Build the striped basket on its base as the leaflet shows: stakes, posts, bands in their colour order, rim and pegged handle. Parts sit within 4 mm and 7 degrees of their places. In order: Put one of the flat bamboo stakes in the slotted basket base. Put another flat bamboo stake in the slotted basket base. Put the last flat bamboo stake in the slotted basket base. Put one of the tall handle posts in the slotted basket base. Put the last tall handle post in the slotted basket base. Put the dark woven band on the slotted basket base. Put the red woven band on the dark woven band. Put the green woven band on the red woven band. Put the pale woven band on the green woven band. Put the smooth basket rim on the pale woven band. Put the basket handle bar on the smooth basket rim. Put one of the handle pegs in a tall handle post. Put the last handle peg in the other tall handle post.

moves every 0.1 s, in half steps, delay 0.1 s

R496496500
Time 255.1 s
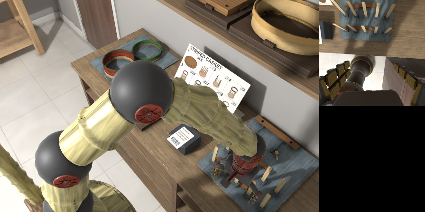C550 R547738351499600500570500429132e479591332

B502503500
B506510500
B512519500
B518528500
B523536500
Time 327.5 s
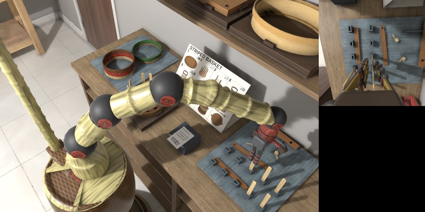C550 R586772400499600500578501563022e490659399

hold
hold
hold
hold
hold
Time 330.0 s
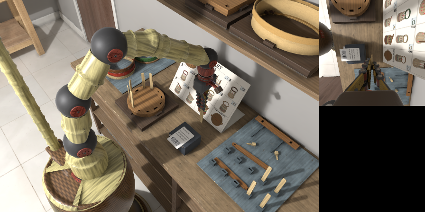C550 R530751460502600500578499563004e448632418

R410498598
R410498596504500502500
R410498596
R412496596
R412498596
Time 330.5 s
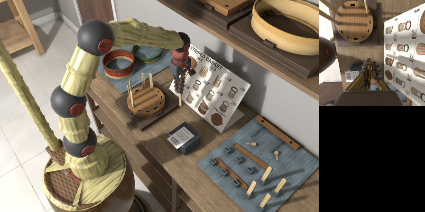C550 R506751487502600500578498563004e438630425

R412504596
R414508592
R422516586
R431522573
R450520552
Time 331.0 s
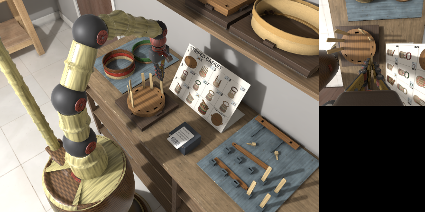C550 R483754512502600500578499563004e432632435

R469512533
R487504515
R498498502502500500500
hold
hold
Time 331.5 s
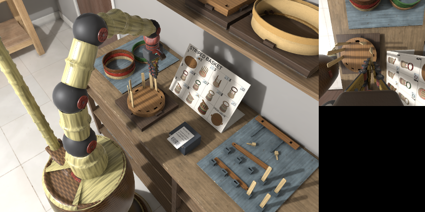C550 R477757518501600501578498563004e431633440

hold
hold
R500498496
R502498494
hold
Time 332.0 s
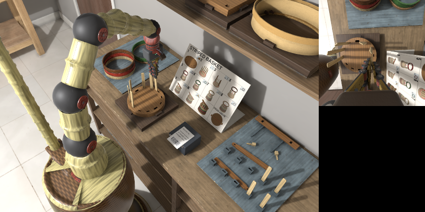C550 R477757518501600501578498563004e431634440

hold
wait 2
R504498500
R508502502
R508504502
R508504502
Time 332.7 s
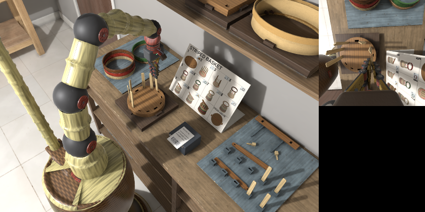C550 R479757518501600501578498563004e432634440

R508502502
R504504500
R500506498
R500508496
R500508498
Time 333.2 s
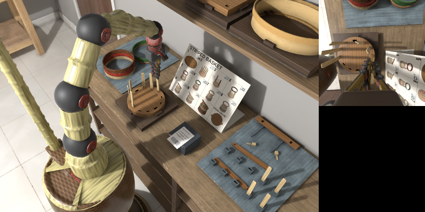C550 R480759519501600501578498563004e433635442

R500508498
R500508498
R500508496
R500508496
R500508496
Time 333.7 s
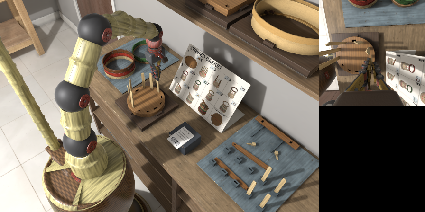C550 R480763519501600501578498563004e434636443

R500508496
R500508496
R500504498
R500500498
hold
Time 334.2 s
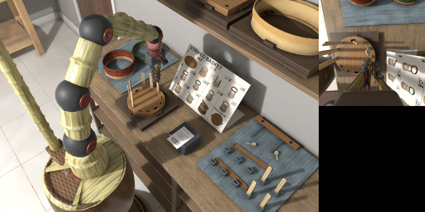C550 R480765519501600501578498563004e434637444

hold
R500496496500500500516
Re506494510
hold
hold
hold
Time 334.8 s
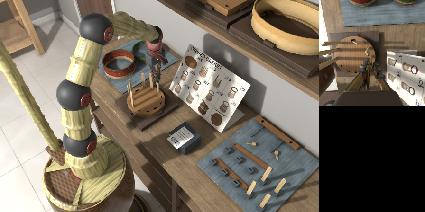C550 R480765519501600501578498563013e434636444

hold
R500492498
R500478498
R500462496
R504446492
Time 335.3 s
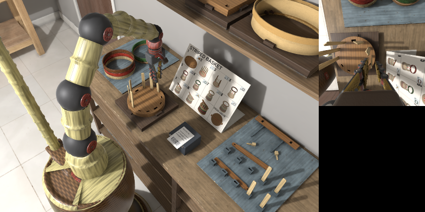C550 R480763519501600501578498563022e434636444

R511442477
R532462449
R552488418
R566502401
R567502395
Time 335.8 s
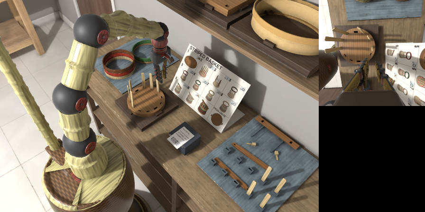C550 R488754507501600501578498563022e433631435

R567502393
R567502393
R567504393
R567504393
R567504391
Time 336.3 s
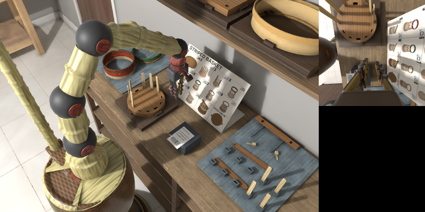C550 R507756478501600502578498563022e437629423

R569504391
R569504391
R567504393
R567504393496500500500
R567504393
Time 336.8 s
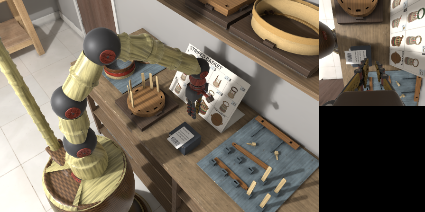C550 R527758447500600502578499563022e446631413

R567502393
R567502393
R567502393
R565504395
R565504395
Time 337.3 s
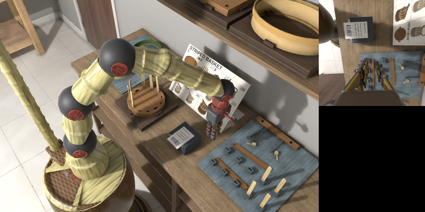C550 R544759421500600502578499563022e455634407

R565504395
R565504395
R565502395
R565502395
R565504397496500498500
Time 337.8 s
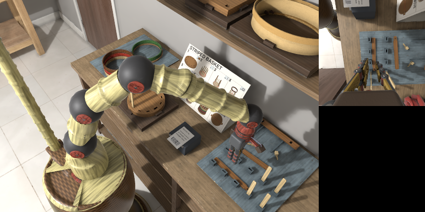C550 R563760393500600502578499563022e469641396

R562504403
R552502416
R535500440
R519498467
R507496488
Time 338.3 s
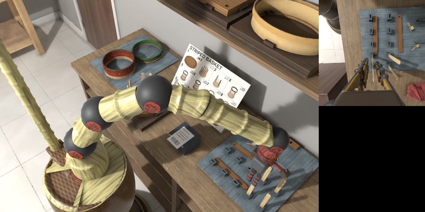C550 R577762371500600501578500563022e481650386

hold
hold
R498498500500500500500
hold
hold
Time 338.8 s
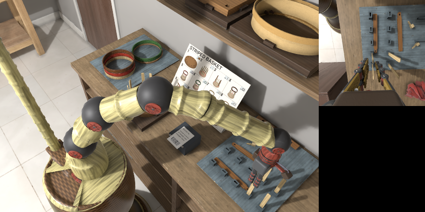C550 R578762370500600500578500563022e482651385

R496494500
hold
R494494502
R494494502
R494494502
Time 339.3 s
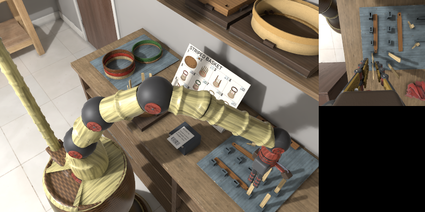C550 R577762371500600500578500563022e482651386

hold
hold
R498508500
R498520502
R498532502
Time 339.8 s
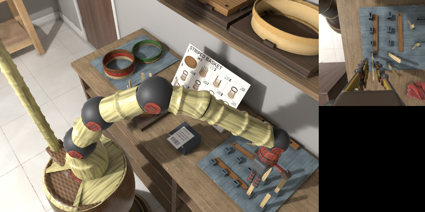C550 R577763371500600500578500563022e482651386

R498536500
R496534500
R496526500500500500478
R496512500
hold
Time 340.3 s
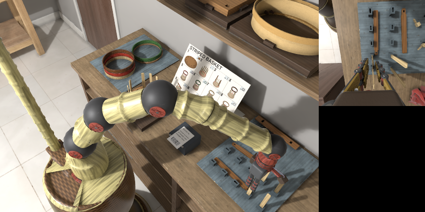C550 R577772371499600500578500563022e485655385

hold
hold
R498496500
hold
hold
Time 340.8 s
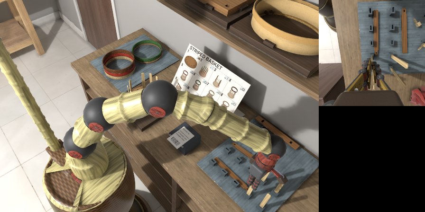C550 R577772371500600500578500563004e485655385

R498494500
R498484500
R496472500
R496458500
R494448500
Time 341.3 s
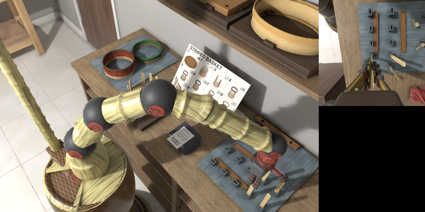C550 R577768371500600500578500563004e483653386

R490432506500498500500
R479420519
R452430542500494500500
R427452565500490500500
R412476580500488502500
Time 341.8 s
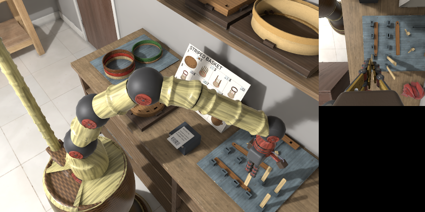C550 R570752377501600500576500565004e475645388

R406490584500488502500
R406498586500488502500
R406498586500488502500
R406498584502486502500
R404498584502486504500
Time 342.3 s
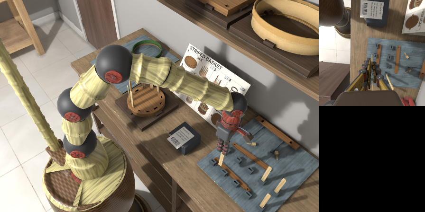C550 R545751401501600499568500574004e454632398

R404496586500488504500
R404498588500488502500
R404498586502488502500
R406498586502488502500
R406498586502486502500
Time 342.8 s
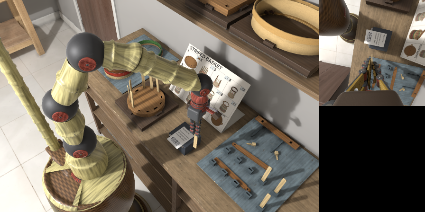C550 R520751424501600498558501581004e435626404

R404498586502486502500
R404496586502488504500
R406496588502488504500
R406498588502486502500
R406498586502486502500
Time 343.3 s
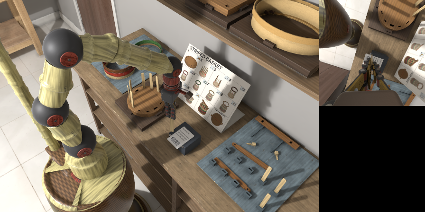C550 R494751447500600498548502588004e420624405

R406498586502488504500
R406500586502488504500
R408504584502490504500
R410508582504492504500
R417516576504494504500
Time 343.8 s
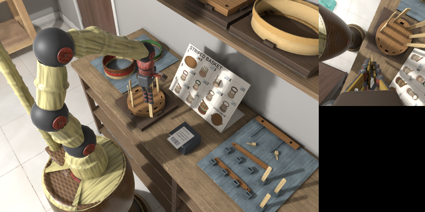C550 R469751470500600497538503592004e414623406

R427520565502496502500
R448518546502498502500
R467514530
R485506513
hold
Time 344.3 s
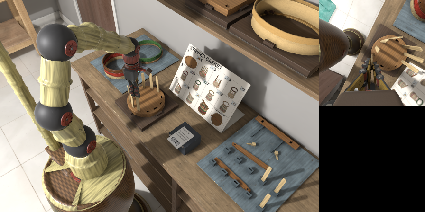C550 R454756484500600497536502593004e414624412

hold
Re509494514
hold
R500500500
R502502502
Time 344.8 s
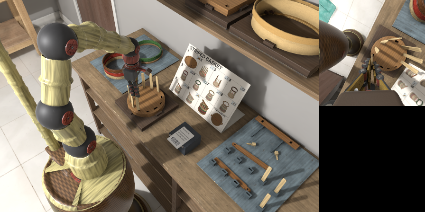C550 R454756484500600498536502593004e414624412

R504502504
R506502506
R506504506
R504506504
R502506500
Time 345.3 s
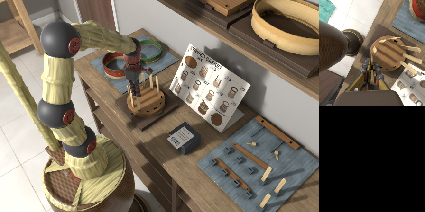C550 R455758486499600498536502593004e416624415

R500506498
R500508496
R500510496
R500508496
R500508498
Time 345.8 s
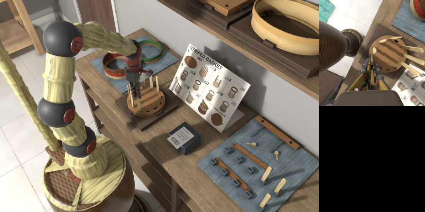C550 R455761486500600498536502593004e417625417

R500508498
R500508498
R500508498
R500508496
R500506496
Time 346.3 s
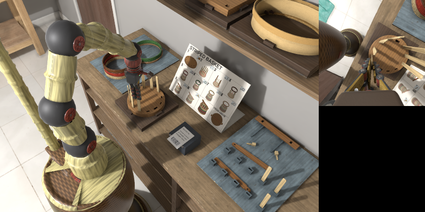C550 R455764486500600498536502593004e418626419

R500502498
R500500498
hold
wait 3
R502498496
R504498494
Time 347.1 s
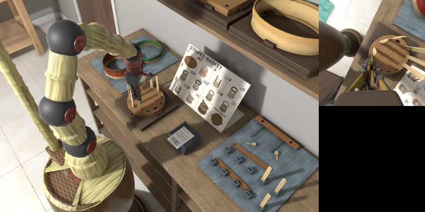C550 R455765486500600498536502593004e418626419

R504498494
hold
hold
R500498496
R500498496500500500516
hold
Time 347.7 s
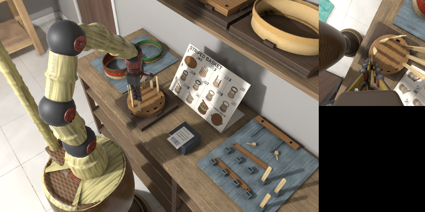C550 R456765486499600498536502593004e418626419

hold
hold
hold
hold
hold
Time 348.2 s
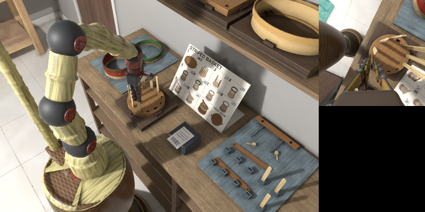C550 R456766486499600498536502593020e419626419

hold
R500494498
R500480498
R502464496
R506446492
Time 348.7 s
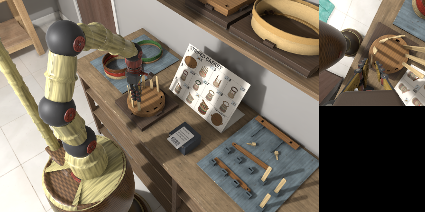C550 R456763486499600498536502593022e418626418

R515440485500502500500
R546460464500504500500
R581488442500508500500
R601502427500510500500
R607504423500512498500
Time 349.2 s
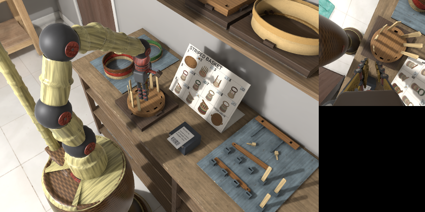C550 R468754477499600499540501592022e417624411

R607504421498512498500
R604506419498512498500
R604506419498512498500
R606504419498512496500
R607504421498510496500
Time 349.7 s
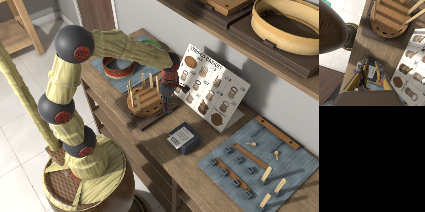C550 R497756457498600500550501587022e426625411

R607506421498510496500
R607506421498512498500
R604504419498512498500
R605504421498512496500
R605504421500512496500
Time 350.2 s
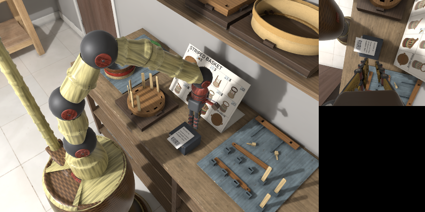C550 R526757436498600500558501581022e443629410

R605506421500512498500
R605506421498512498500
R605506423498510496500
R603504425498512496500
R603504423498512498500
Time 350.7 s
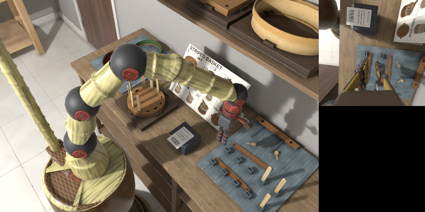C550 R555759416499600500567501574022e463637405

R603504423498512498500
R603506423500512496500
R601506425500512496500
R595504430500510498500
R587502436498510498500
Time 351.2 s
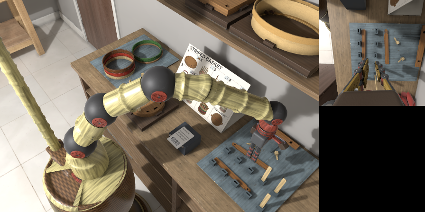C550 R584761395499600501575501566022e484652397

R564502451498508496500
R539502470
R513498487
R502496498
hold
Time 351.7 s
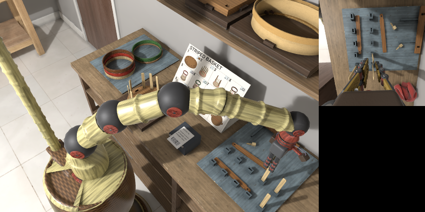C550 R597761386500600500577500563022e495664392

R498498500
hold
hold
R496496502
R494496502
